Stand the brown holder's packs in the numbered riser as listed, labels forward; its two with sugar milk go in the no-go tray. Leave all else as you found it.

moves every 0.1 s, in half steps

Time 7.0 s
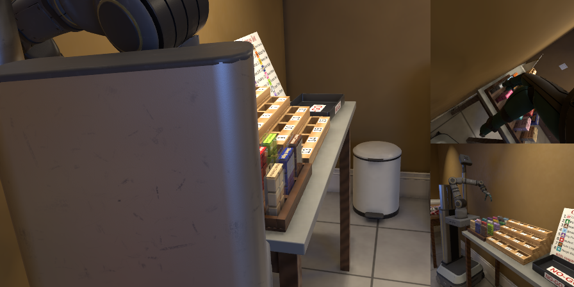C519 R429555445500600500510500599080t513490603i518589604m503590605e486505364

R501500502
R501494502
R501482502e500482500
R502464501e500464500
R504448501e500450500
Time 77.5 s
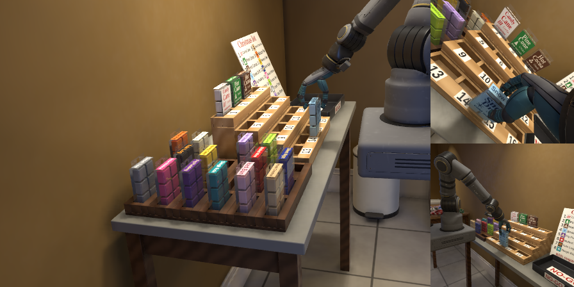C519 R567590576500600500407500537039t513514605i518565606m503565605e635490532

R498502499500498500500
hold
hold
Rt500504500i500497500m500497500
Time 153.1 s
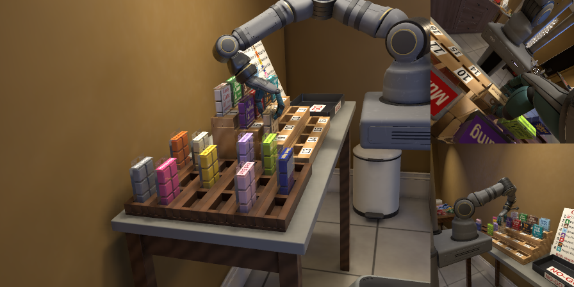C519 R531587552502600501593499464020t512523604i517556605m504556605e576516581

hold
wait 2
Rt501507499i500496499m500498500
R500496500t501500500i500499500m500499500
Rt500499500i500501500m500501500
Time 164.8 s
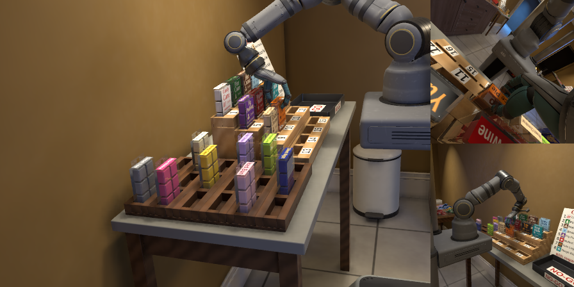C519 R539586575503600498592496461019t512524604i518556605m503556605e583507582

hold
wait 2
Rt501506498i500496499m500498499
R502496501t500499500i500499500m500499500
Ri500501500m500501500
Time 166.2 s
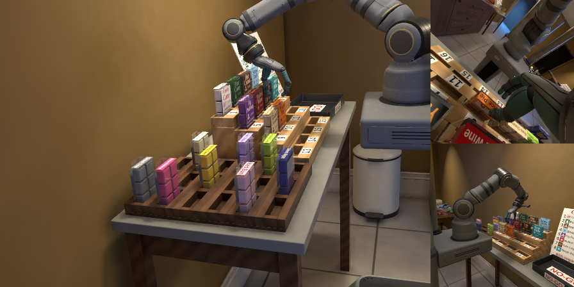C519 R539575575503600497589496455033t512517604i518563605m503562606e586503581

R494406478500546500500i500499500
R488414460500554500500
R486424444500558500500
R484430436500560500500
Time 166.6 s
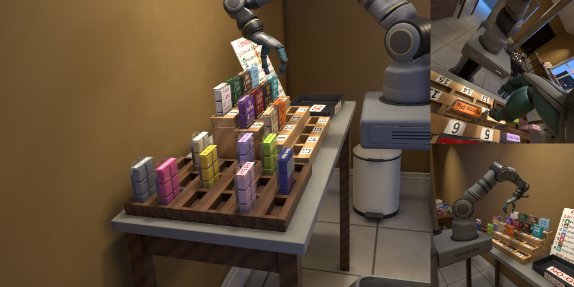C519 R537559568502600497571496430033t513516604i518562605m503562606e591496577

R483432431498560499500
R480434428498560499500
R480436428500560500500
R478440426500560500500
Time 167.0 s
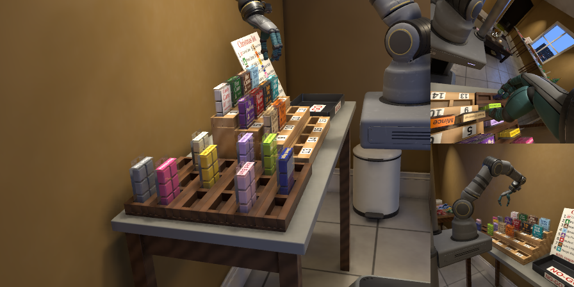C519 R534547555501600496540496409033t513516604i518562605m503562606e597490571

R478440426500560500500
R476444425500560500500
R474446427500562500500
R470450426500562500500
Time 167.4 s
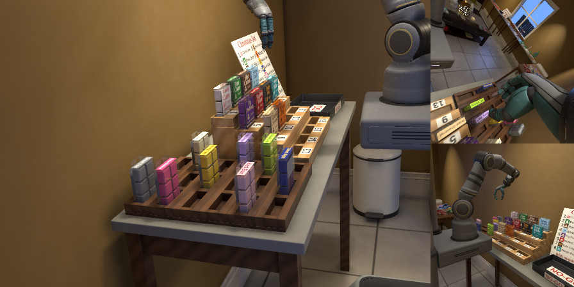C519 R530536541499600497503497400033t513516604i518562605m503562606e604484563

R466456427500564500500
R457464429500564500500
R452472431500566500500
R443484435500566500500
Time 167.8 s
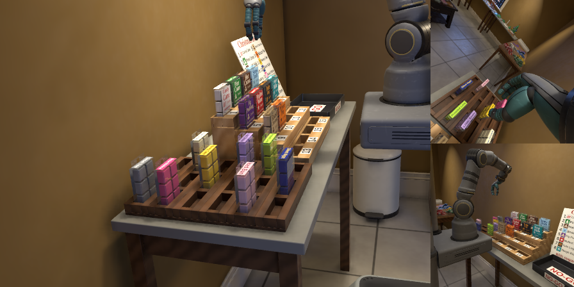C519 R523529528499600498463498407033t513516604i518562605m503562606e608481555

R435496441500566500500
R427512449500564500500
R421526456500560500500
R417540463500558500500
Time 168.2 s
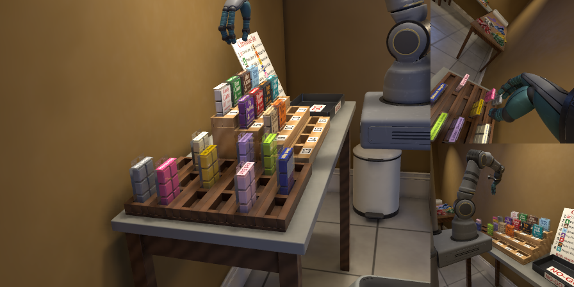C519 R510530518499600499430499429033t513516604i518562605m503562606e604482553

R415552469500556500500
R420564475501554502500
R427572479501554502500
R439580482502556501500
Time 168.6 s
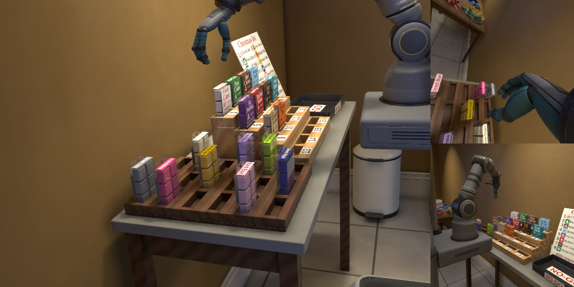C519 R496541512499600499410499457033t513516604i518562605m503562606e593486550

R450588487502558501500
R463596492502558501500
R474600495502556501500
R486604498502556501500
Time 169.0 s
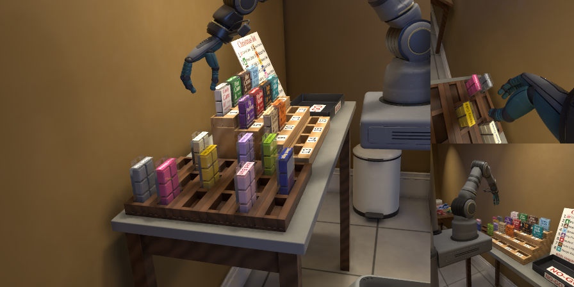C519 R488557510500600499400500492033t513516604i518562605m503562606e586491542

R494606500502554501500
R499602504500552500500
R499594504500548500500
R499576504500538500500
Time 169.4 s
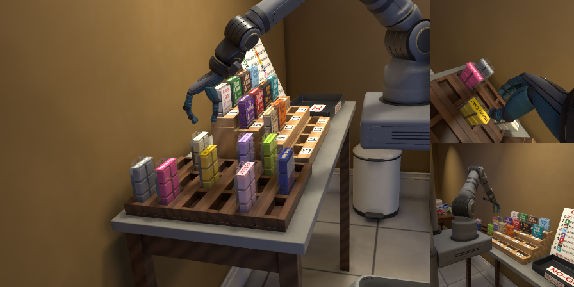C519 R488576509500600499403500524033t513516604i518562605m503562606e581497531

R499556502502528501500
R501532502502516501500
R501512502500508500500
R501502502
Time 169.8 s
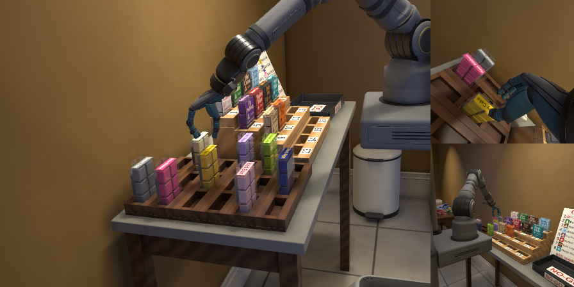C519 R488583509500600500407500536033t513516604i518562605m503562606e579501526

hold
hold
R501516502
R501536502
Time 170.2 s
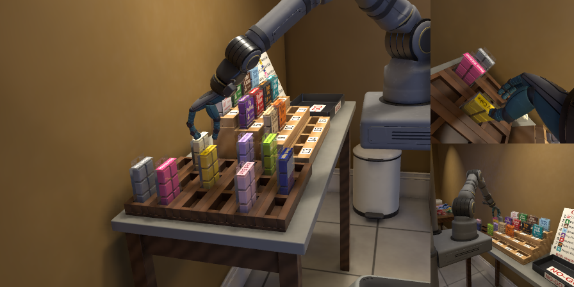C519 R488585509500600499407500537033t513516604i518562605m503562606e579501526

R501552502
R499558502
R499552502
R499542502
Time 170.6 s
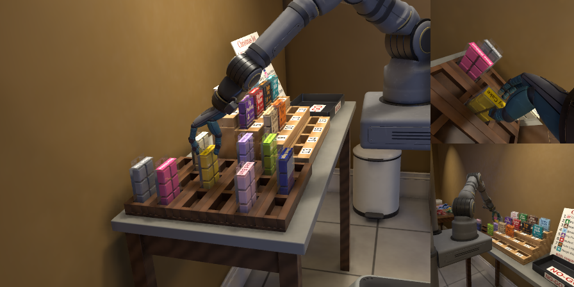C519 R488595510500600500407500537033t513516604i518562605m503562606e576506524

R501524502
R501510502
hold
hold
Rt500503500i500498500m500496499
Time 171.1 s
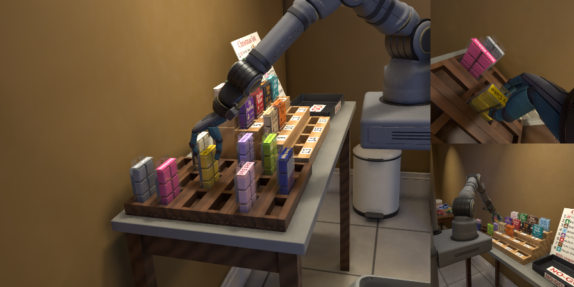C519 R488597510500600500407500537033t513516604i518562605m503562606e576507523

Rt500508500i500492500m500491499
Rt500512500i500488500m500488500
Rt500504500i500498500m500499500
Rt500508498i500497499m500499499
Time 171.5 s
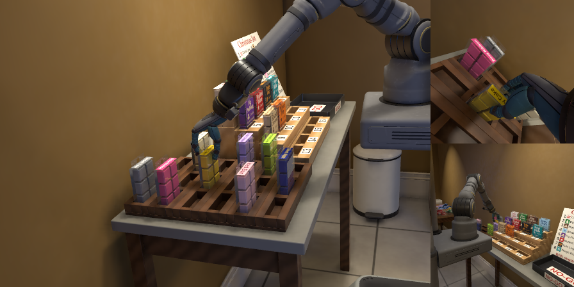C519 R488597510500600500407500537022t513521605i518556606m503556606e576507523

Rt501513496i500495498m500498498
R499496502i500493497
R499476502t501512496i499491497m501493498
R499448502500502500500
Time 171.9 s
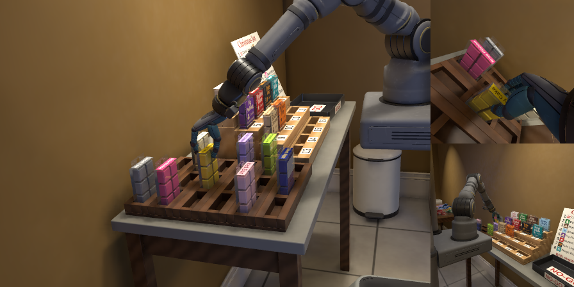C519 R488595510500600500407500537019t513524604i518556605m503556605e576507523

R501416502500508500500
R502392501500512500500
R503376503498518499500
R506374508496524499500
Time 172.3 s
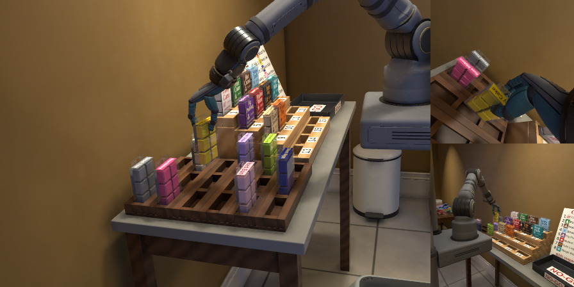C519 R488576510500600499410500544019t513524604i517555605m504555605e580500526

R519382524496534499500
R531396539496542499500
R545414556499550498500
R553430564499554498500
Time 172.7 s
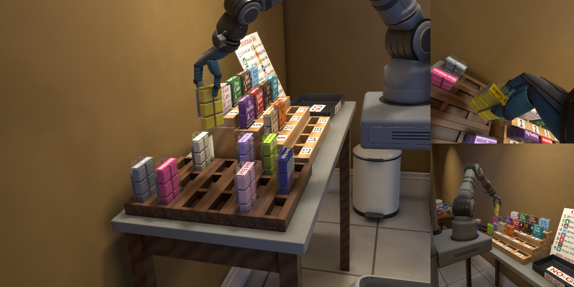C519 R494558517500600497425502567019t513524604i517555605m504555605e587494528

R560444572496558499500
R562452577496560499500
R564460579496562499500
R563466581498562499500
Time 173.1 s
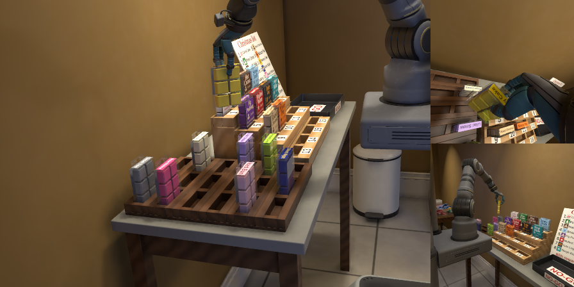C519 R505549530499600494455504589019t513524604i517555605m504555605e593488532

R565470582498562499500
R565472582498562499500
R565476583498562499500
R565478583498562501500
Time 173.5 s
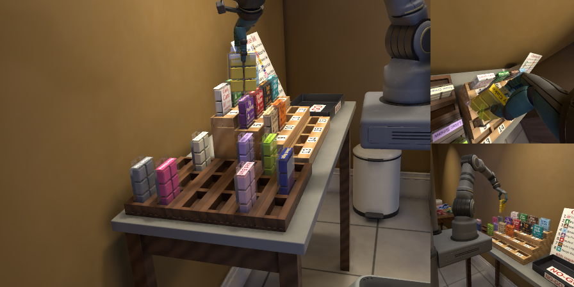C519 R516544544496600494491506599019t513524604i517555605m504555605e599485536

R563480583498564501500
R563482583498564501500
R560486584498564501500
R558486584499564502500
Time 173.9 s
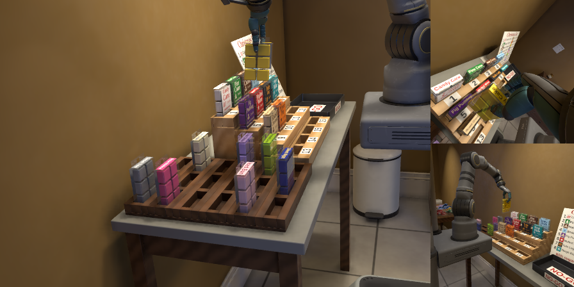C519 R527541559492599494531508595019t513524604i517555605m504555605e603482540

R559490582499566502500
R557492581499566502500
R557496581499566502500
R555498581499568502500
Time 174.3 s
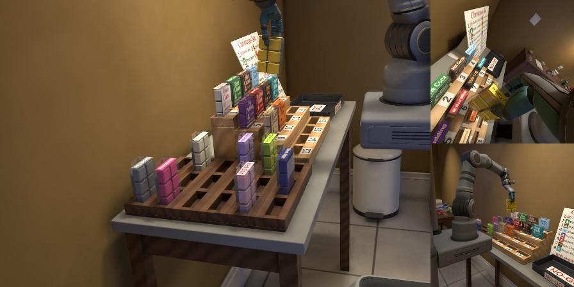C519 R538540574488599498567510574019t513524604i517555605m504555605e605482543

R552506578499568502500
R550514575499570502500
R546526570499572502500
R541538563501572502500
